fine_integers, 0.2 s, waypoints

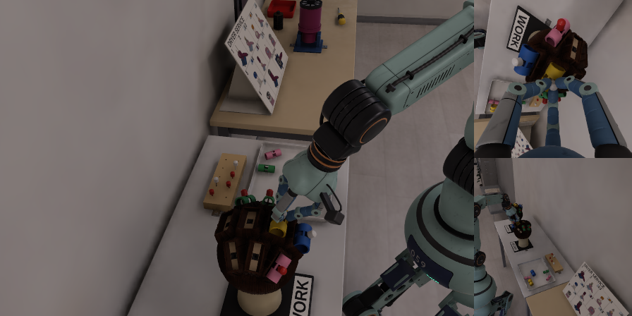R 448 -53 274, 31 -25 -92, 70 -59 40, 7, tips 0 -11 146, 11 6 145, -10 6 145. Base. Camera 738 389 867, -31 -69 -65, -89 46 -5
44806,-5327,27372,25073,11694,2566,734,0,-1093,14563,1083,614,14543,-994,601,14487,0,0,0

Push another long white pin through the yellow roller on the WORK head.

45084,-5479,26764,25077,11704,2541,0,0,554,13626,-960,-723,13106,853,-499,13289,2,-6,-1
